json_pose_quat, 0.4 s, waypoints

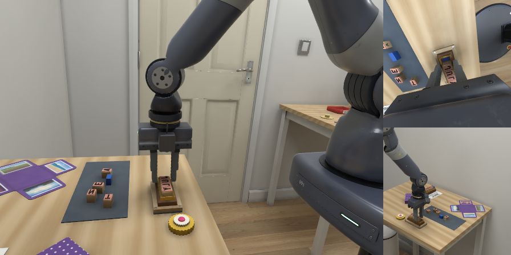R 446 -153 47, -1 0 -100, -100 6 1, 32. Camera 540 346 322, -28 -91 -30, -96 27 6
{"arm": {"position": [0.446, -0.153, 0.047], "rotation": [0.005, 0.685, -0.729, -0.003], "gripper": 0.032}}

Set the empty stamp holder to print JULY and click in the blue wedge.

{"arm": {"position": [0.456, -0.161, 0.061], "rotation": [0.001, 0.684, -0.729, -0.002]}}
